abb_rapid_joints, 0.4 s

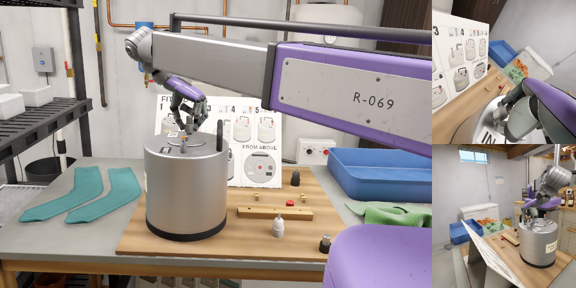R joints -46 93 295 -32 -113 118, 621 455 252, 0 0 -100, 18 -98 0, 18, tips 15 29 122, 24 62 123, 6 62 123, -7 29 64, -17 31 57. Torso joints 712. Base. Camera -218 324 490, 94 7 -32, 8 -100 3
MoveAbsJ [-46.4,93.0,295.1,-32.3,-113.0,118.2], vmax, fine, tool0;
g_MoveTo 18.1;
Set_thumb [15.0,28.9,121.7];
Set_index [23.6,62.2,122.8];
Set_middle [5.8,61.8,122.8];
Set_ring [-7.5,28.7,64.4];
Set_little [-17.1,30.8,56.6];
Set_torso [712.0];
Set_base [0.0,0.0,0.0];

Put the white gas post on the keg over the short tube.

MoveAbsJ [-47.3,93.2,243.2,-36.8,-97.8,95.9], vmax, fine, tool0;
g_MoveTo 21.8;
Set_thumb [15.0,27.1,121.9];
Set_index [23.4,63.9,122.9];
Set_middle [5.8,64.1,123.0];
Set_ring [-7.5,28.7,63.4];
Set_little [-16.5,30.8,56.7];
Set_base [0.0,-0.2,0.0];
